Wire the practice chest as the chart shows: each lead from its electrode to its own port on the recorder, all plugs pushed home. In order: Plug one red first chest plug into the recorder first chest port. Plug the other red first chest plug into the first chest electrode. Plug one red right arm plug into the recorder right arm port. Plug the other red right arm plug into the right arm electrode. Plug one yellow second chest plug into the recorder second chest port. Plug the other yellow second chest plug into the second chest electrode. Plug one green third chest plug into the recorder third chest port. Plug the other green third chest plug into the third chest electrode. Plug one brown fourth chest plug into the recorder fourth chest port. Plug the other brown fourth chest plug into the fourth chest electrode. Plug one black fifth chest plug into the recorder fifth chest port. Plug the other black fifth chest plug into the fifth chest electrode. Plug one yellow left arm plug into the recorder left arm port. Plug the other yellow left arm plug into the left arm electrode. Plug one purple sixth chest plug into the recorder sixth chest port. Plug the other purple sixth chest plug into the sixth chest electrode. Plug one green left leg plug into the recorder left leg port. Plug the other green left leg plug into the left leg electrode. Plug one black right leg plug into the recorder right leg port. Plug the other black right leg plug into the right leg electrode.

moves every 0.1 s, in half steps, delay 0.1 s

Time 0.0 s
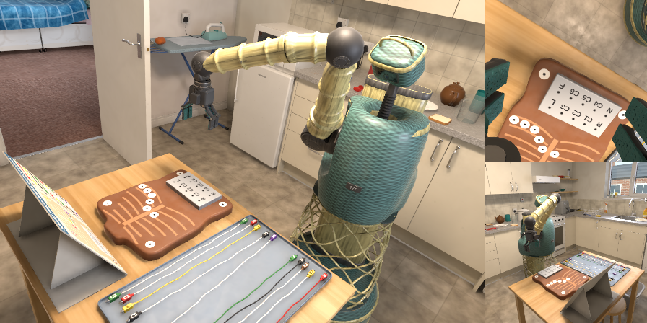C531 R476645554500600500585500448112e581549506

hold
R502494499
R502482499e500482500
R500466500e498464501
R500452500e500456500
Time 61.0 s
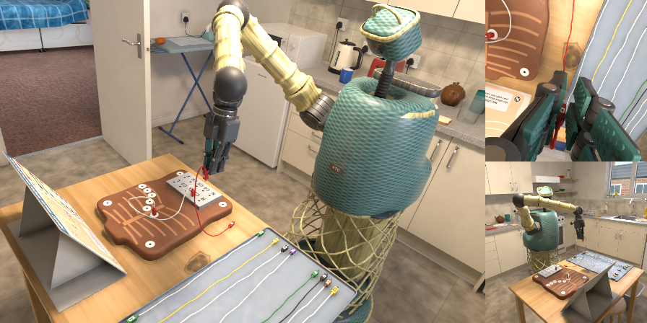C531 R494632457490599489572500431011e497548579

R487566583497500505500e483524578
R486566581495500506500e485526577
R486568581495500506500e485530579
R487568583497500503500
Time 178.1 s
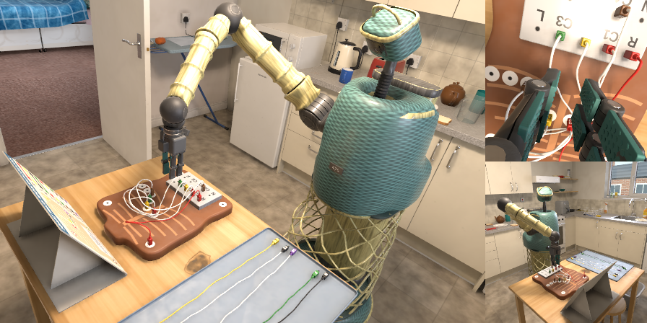C531 R463670503504600504570500428028e494553597

R598510449522502475503e492498407
R596510449522502475500e492504407
R596510449522504475503e494510406
R596512449522504475500e494516408
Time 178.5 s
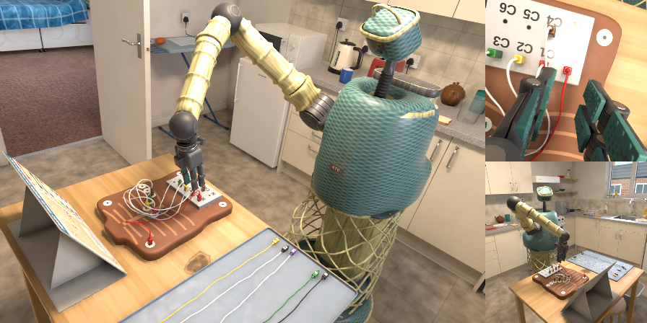C531 R484672492521596520568500427035e493553577

R594512450522504475504e495520410
R594512450522504475500e493524410
R596514449520504475503e495528412
R594514450520504475500e496534414
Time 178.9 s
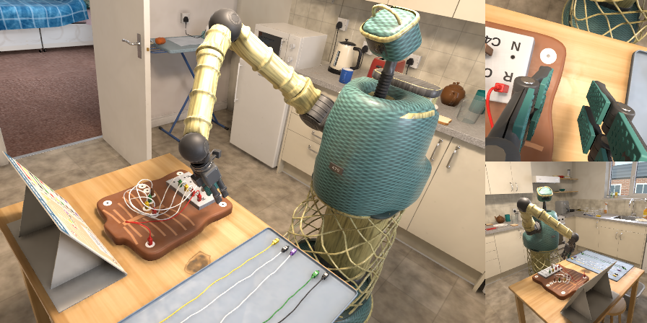C531 R504675482538586534566501425043e492557558

R592514450520504475504e496540416
R592514450519504474500e498544415
R594516450519504474503e501548416
R594516450521504473500e501554416
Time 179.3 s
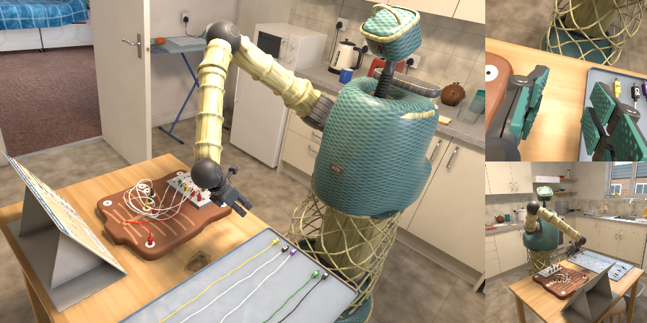C531 R526678470555570546564500423051e493566539

R592514450520504475503e502556420
R592516450520504475500e503560424
R590518453519504474503
R583524457519504474500
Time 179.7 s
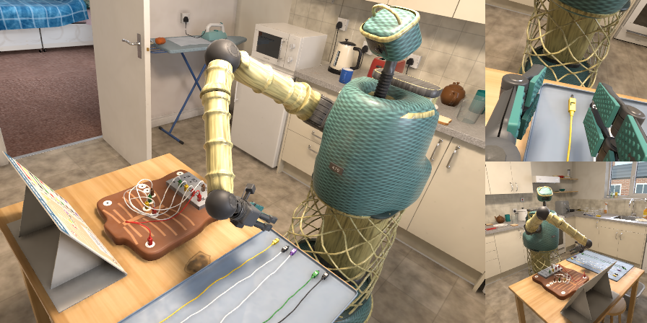C531 R546681459567551554563500422057e494579522

R571532465517504474500
R550542479516504477500
R529544492515504481500
R515538500511502486500
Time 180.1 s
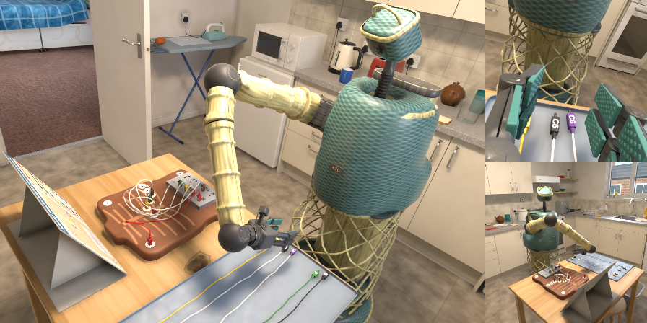C531 R557688454574534558561500421057e494594511

R507524502506500492500
hold
hold
hold
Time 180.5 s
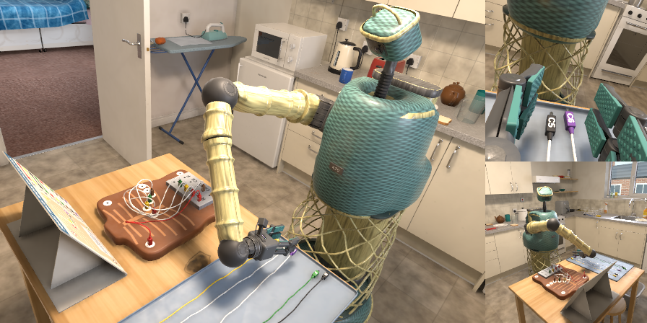C531 R558692454576527559561500421057e494598509

R500500500500500500460
R500500500500500500460
R500500500500500500465
hold
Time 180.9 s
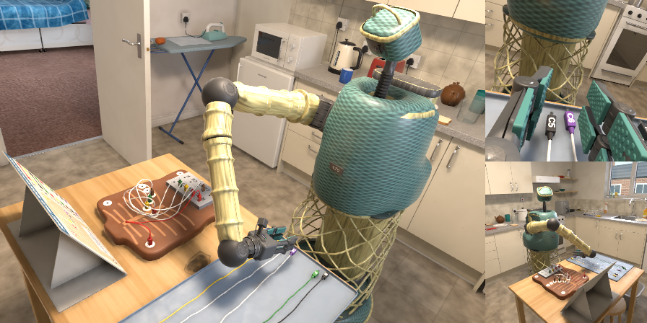C531 R558692454576527559561500421016e494598509

hold
hold
R499504498500498500500
R495512497500494500500
R491522492500488500500e507522481
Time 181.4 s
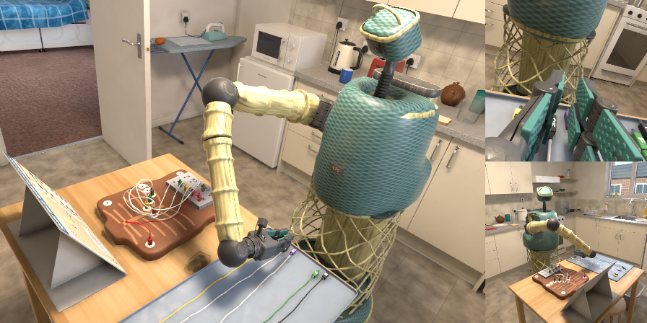C531 R558693454575527560562500422016e494599508

R488530489498484501500
R491534492500486500500
R497530497501492502500
R500524500
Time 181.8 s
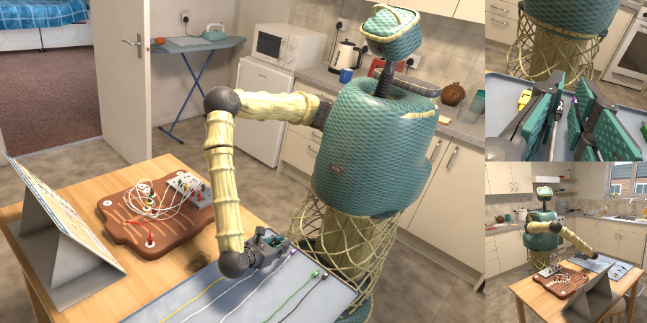C531 R555699452569527567569500428016e497605503

R500516500500498500500
R503508503
R508502506
R511500509
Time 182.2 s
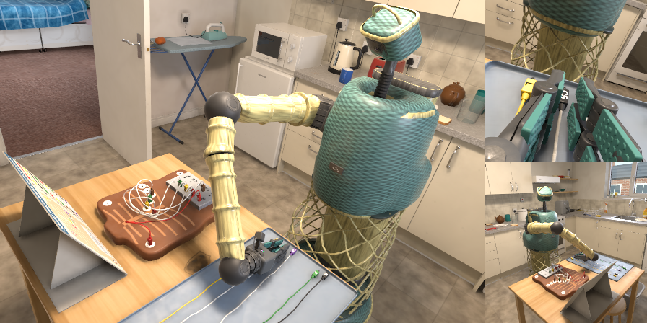C531 R556702453568527568570500429016e497606502

R512500511
R509502510
R506504507
R503504503
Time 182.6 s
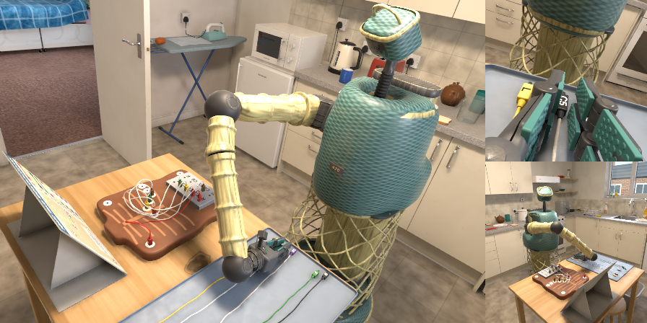C531 R558703455568528568570500429016e497606502

R503504503500500500484
hold
hold
R502504501
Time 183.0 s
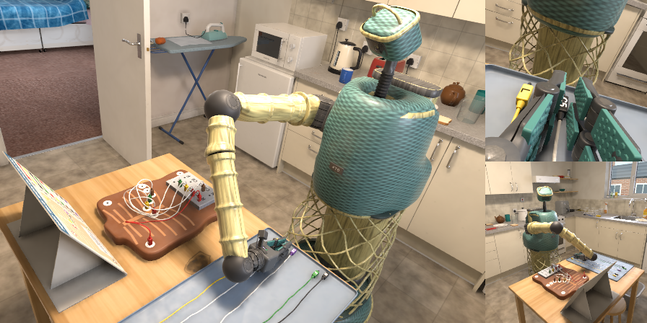C531 R558703455569527567570500429011e497606502

hold
hold
R502494501
R501480502499500502500
R499452498495500506500e497458520
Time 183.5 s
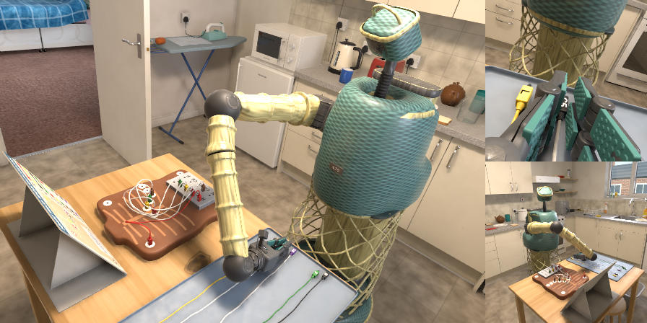C531 R558701455568528567570500429011e497604503

R499428498492500509500
R499408498485500513500
R499396496480498518500e515388544
R497390497479498523500e521382550
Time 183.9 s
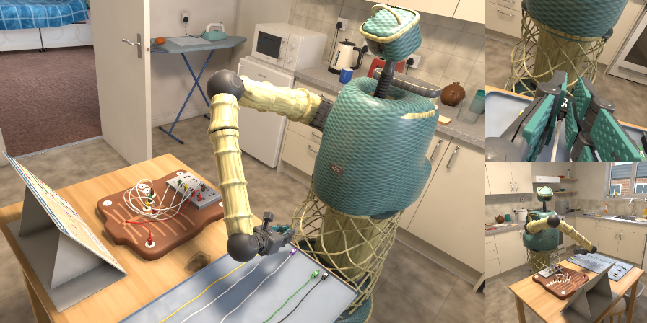C531 R558680455563544563571500429011e498585510

R498390499478500523500e526380555
R499390498478500523500e532384559
R499390498476498524500e537390562
R499392498476498524500e541398563
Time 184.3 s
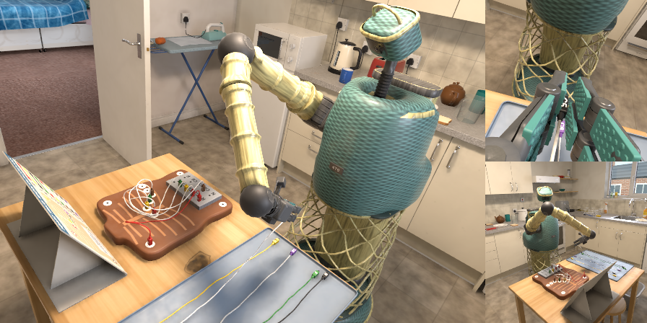C531 R558659454555563555571500430011e505560523

R499392498478498523500e544404566
R500396500478498523500e546412566
R499400496476500524500e549416567
R497406497474500526500e551424567
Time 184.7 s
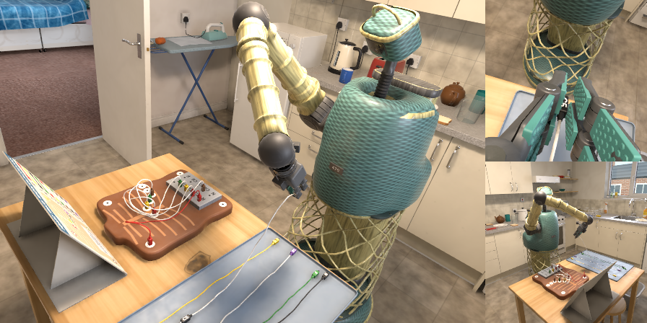C531 R557636454542581542571500430011e515540538

R494412495474498526500e550432565
R489414491474498526500e551438560
R485418484474498524500e547446555
R476422476476498524500e541460542
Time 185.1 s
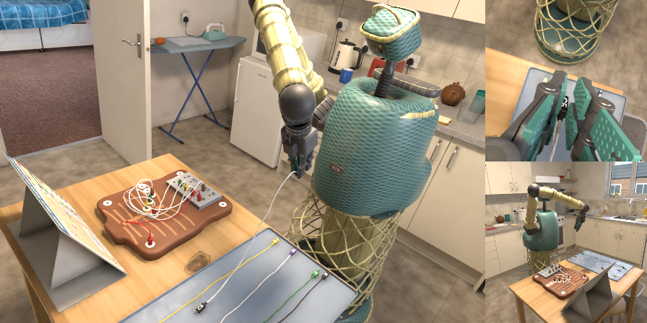C531 R555617452524594525572500431011e526526551

R465424464477500521500
R456428457481500520500
R454432455482500518500
R459438458484500517500
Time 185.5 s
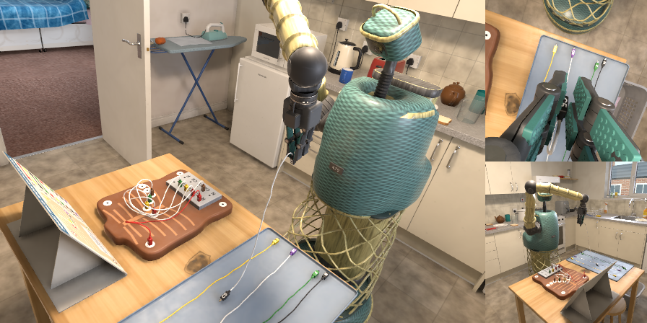C531 R545600442509599509572500431011e533521555

R465448464486500515500e513492502
R476466474490500509500
R483482484495500506500
R491492492
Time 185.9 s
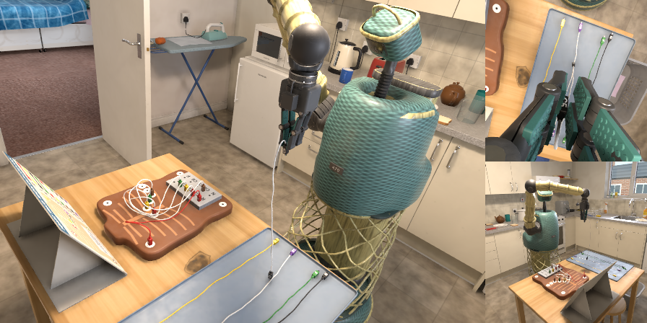C531 R540593438503600503572500431011e535520555

R499496498
R502500501498500501500
hold
hold
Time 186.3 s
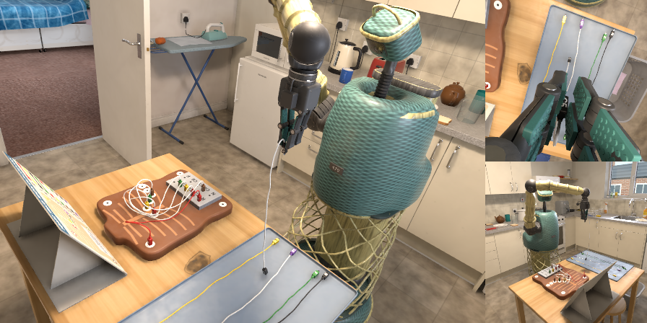C531 R540593438502600502572500431011e535520556

hold
hold
hold
R518498503
